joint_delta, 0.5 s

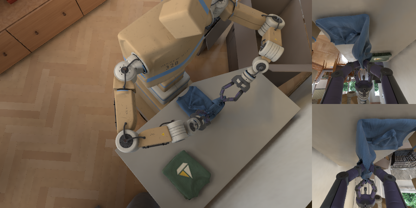R joints 89 42 -80 110 -55 12 -14, 399 -76 888, 4 69 -72, -100 6 0, 0, tips 0 -3 146, 0 13 147. L joints 81 34 -63 107 -70 9 -16, 397 50 910, 2 -70 -72, 100 2 0, 0, tips 0 3 145, 0 -13 145. Torso joints 389. Base. Camera 419 -417 1941, -22 17 -96, 65 76 -2

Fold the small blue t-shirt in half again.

R485509480520484590366500t500523486i500466482 L473508484551487566405500t500479488i500530484 B500500500
